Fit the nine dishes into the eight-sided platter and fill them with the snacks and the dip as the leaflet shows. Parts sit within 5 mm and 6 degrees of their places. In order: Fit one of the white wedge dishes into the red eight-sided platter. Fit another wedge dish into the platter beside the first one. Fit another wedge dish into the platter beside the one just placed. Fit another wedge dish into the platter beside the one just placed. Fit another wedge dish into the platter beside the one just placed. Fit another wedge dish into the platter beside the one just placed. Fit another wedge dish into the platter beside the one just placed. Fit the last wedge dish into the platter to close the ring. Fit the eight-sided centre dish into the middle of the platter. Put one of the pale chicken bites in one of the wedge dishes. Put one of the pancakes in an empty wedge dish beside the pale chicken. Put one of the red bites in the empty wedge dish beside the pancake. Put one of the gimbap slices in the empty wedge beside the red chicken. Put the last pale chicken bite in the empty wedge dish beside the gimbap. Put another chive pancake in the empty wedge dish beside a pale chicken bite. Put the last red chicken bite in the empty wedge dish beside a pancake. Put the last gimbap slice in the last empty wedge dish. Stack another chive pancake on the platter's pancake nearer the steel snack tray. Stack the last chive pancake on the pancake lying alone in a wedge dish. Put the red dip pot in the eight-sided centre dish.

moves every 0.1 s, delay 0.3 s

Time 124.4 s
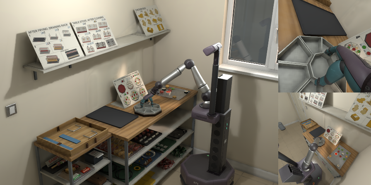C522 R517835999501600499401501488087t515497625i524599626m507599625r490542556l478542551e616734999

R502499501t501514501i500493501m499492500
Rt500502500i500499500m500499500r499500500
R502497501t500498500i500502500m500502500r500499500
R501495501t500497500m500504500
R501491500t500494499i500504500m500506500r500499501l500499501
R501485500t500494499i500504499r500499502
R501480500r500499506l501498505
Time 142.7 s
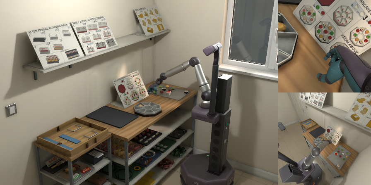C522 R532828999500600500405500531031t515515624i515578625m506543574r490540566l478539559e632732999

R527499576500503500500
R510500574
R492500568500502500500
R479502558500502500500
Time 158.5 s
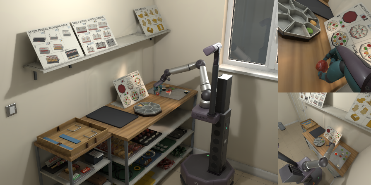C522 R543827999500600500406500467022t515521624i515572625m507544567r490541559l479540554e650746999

R481499428500493501500
R484500438500494501500
R487504451
R491508464500497500500
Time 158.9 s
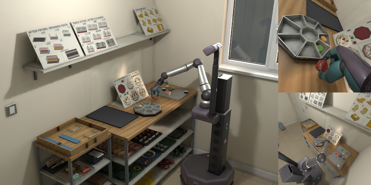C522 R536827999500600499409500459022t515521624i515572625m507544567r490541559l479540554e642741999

R494509477
hold
R500502495
hold
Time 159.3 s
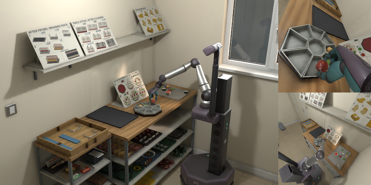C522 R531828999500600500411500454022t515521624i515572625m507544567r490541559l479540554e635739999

hold
hold
hold
hold
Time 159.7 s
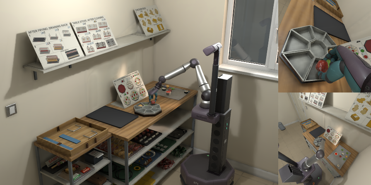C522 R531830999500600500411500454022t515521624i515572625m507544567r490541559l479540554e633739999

R501499501
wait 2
R501506502500499500500
R501513503500498500500
R501519503500497500500
R501521501t501505499r499501499l500501499
R501518500500498501500
R501514499
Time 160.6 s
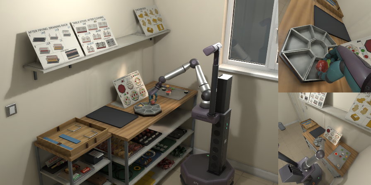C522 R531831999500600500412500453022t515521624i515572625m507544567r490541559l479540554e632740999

R501508500
hold
hold
hold
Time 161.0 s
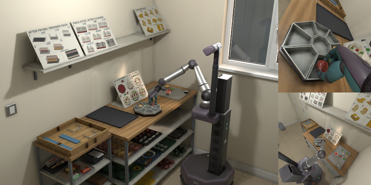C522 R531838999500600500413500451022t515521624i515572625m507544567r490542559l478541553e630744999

hold
Rt500503500i500497500
R501498500t500500501i500499500
R501497500t500498500i500502500
R501495500t500496500i500504500
R501487500i500504500
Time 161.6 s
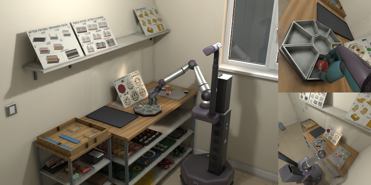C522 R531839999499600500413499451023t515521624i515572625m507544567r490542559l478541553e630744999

R502478503500501500500t500497500
R506473517500504500500t500498500
R511473534500507500500i500501500m500500503r500500502l500500502e525493503
R518481555500510500500t500499500i500501500m500499505r500500503l500499504e530497509
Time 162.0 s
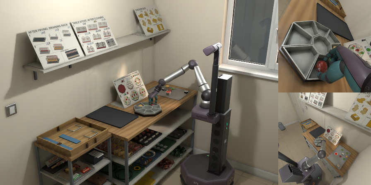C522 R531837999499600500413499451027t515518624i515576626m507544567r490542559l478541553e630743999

R522489569500513500500m500500505r500500504l500499503e532501513
R524496577500515500500t500499500m500500504e530503514
R525499579500516500500m500500503r500500502l501500502e528505514
R525500580500516500500r500500502e525506513
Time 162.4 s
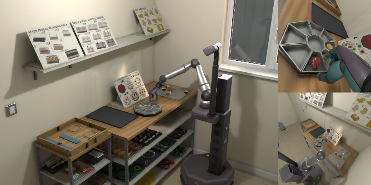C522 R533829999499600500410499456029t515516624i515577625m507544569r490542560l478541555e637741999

R526500581500516500500
R526500581500516500500r500500502l500499501
R526500581500516500500r500499501
R525500581500516499500
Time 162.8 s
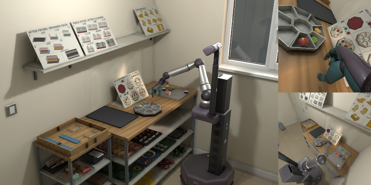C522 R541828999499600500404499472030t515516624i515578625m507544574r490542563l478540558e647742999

R525500581500515499500r500499501l501500501
R525500580500515500500
R525500580500516500500
R525500580501516500500
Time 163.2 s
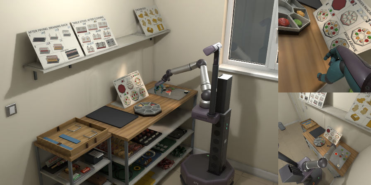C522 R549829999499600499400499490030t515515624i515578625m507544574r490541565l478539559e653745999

R524499579501516500500
R523500575501515500500
R522500569500514500500
R519504558500512500500
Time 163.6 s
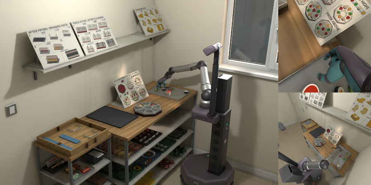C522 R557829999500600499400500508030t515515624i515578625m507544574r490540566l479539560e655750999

R516507548501510500500
R511513534501507500500
R507515521
R503513510501502500500
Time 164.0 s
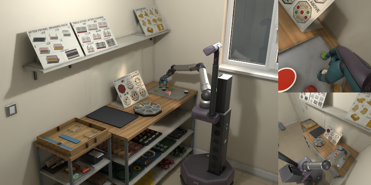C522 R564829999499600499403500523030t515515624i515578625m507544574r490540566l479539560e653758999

hold
hold
hold
hold
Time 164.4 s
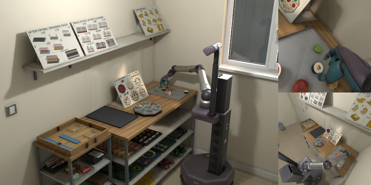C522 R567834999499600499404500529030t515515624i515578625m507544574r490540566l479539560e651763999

hold
hold
hold
R500498498
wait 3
R501507497t500497500i500503500
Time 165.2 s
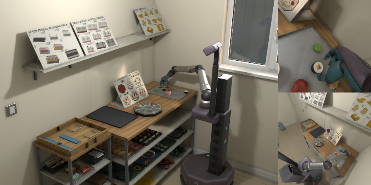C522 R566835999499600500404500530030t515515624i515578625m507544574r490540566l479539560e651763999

R501515496500500499500
R502520496
R501519497
R501512498
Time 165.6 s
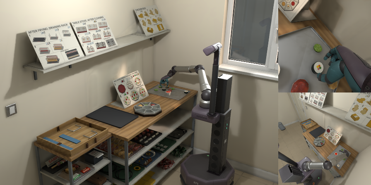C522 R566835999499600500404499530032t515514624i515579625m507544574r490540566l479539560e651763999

R501506498
hold
hold
hold
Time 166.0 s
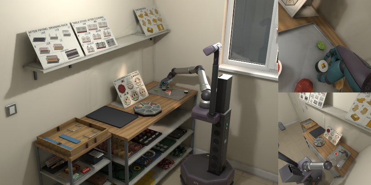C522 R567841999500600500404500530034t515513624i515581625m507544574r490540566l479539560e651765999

Rt500506500i500495500
hold
Ri500495500
Rt500504500i500495500
Rt500504500i500495500
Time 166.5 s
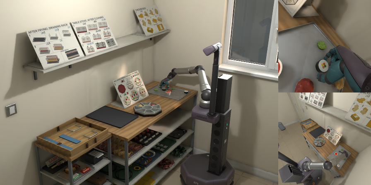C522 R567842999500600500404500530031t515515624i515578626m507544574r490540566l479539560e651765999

Ri500495500
Rt500502500i500497500
Rt500505499i500494499m500500497r500500497l500500497
hold
Rt501507499i501493499m500500497r500500497
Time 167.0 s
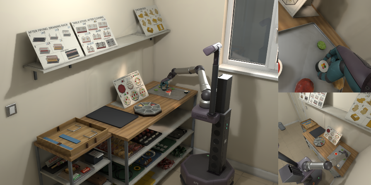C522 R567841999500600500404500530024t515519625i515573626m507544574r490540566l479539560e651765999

R500497499t500507499i501493499m500500497r500500497l501500498
R500488499m500500497l501501498
R500477498m500500497r500500497l500501498e502494497
R499465491
R497460479
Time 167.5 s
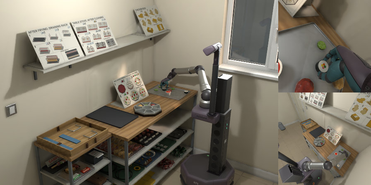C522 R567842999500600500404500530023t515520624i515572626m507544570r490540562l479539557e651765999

R492466458m500500499r500501499l500500499
R487478438
R484490423
R483496417
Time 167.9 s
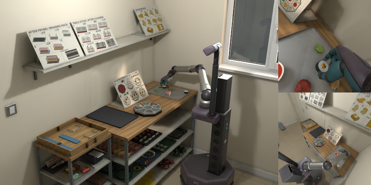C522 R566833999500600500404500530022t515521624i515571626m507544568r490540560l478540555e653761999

R484498415
R484499415
R484499416499501500500
R484500416
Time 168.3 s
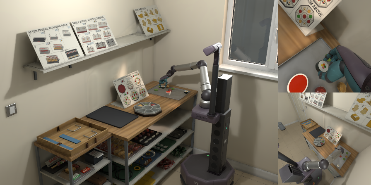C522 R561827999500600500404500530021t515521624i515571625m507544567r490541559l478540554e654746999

R483499416
R483499415
R484499416
R484499416
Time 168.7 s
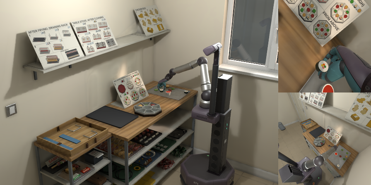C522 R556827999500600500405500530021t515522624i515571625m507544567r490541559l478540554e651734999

R484499416
R484499416
R484499416
R484499418
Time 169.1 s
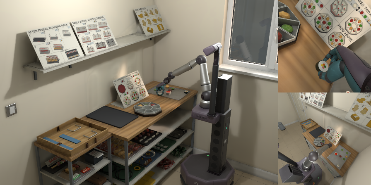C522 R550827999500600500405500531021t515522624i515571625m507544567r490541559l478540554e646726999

R485498422
R486498428
R488500437
R490502447
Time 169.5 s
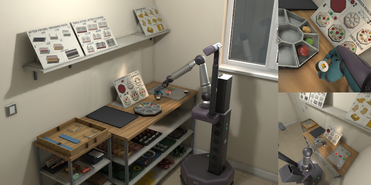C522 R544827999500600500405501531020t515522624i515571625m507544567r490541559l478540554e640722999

R493505459
R495508471
R498507483t501506499i500494499
hold
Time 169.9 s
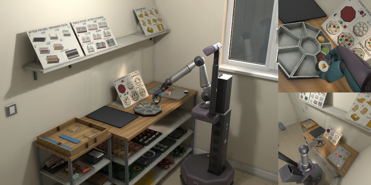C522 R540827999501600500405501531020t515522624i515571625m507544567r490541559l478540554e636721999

R501501498500500501500
hold
hold
hold
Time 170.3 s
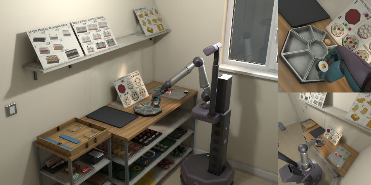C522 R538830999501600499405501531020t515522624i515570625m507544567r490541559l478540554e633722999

hold
hold
hold
R502500502
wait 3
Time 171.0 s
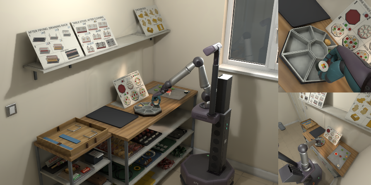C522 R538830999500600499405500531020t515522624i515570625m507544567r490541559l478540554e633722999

hold
R502506500500501500500
R503512500500502500500e491503497
R503519500501503500500e486504493
R502520500501503500500e484505490
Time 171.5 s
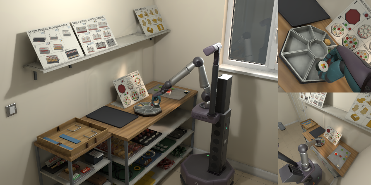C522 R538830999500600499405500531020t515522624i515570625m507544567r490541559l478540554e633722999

R502519500
R502514500
R502508500500501500500t499505499i501494499
hold
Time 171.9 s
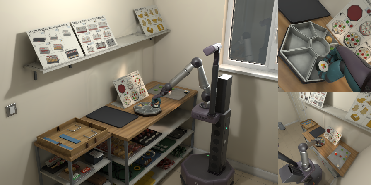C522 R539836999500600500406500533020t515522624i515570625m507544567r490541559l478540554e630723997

hold
hold
Rt501504499i501496499
R501498501t500501500i500499500
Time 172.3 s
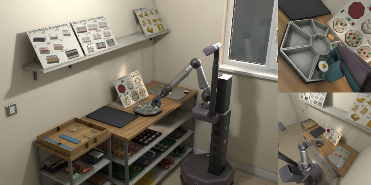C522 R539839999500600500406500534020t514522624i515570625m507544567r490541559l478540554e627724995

Rt500499500i500501500
R501495501t500497500i500503500
R501486500t500495500i500505500
R502477503t500493500i500507500m500500503r500500502l500500502
R505471517t500496500m500500505r500499505
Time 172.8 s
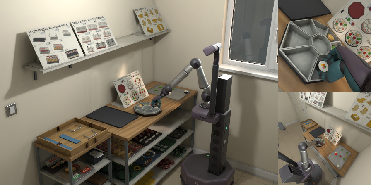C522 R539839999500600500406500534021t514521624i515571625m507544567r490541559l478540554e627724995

R510472535i500503500m500500506
R515480556t501500500r500499504l500500502
R520489570m500500503r500500502
R522496578500499500500r500500502
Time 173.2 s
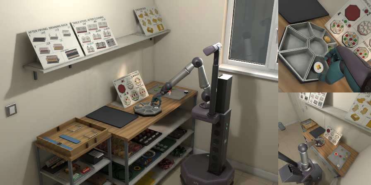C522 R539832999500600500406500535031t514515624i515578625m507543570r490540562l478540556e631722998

R522498581l501500501
R522498583l501499502
R523499584
R524498585
